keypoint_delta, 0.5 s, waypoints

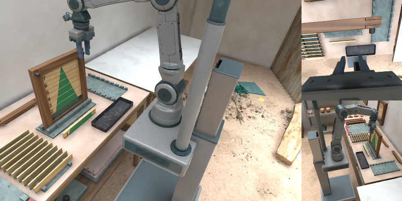R -263 450 915, 0 100 0, 45 -1 89, 36. Base. Camera 827, 6 60 80, 99 -10 0

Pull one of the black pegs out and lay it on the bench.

R366479344499500501500500500 B500500500
